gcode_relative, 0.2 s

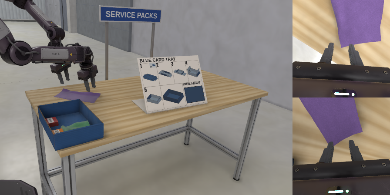R 591 -27 79, 21 11 -97, 86 44 23, 37. L 498 159 77, 21 11 -97, -87 -44 -23, 36. Base. Camera 141 -1214 533, 54 76 -37, 83 -55 7

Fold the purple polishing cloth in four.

T1 G91 G1 X-12.7 Y-7.1 Z6.7 A-1.0 B2.5 C-4.8 S38.7
T2 G91 G1 X4.5 Y-1.7 Z6.7 A-1.3 B2.4 C-5.3 S37.3
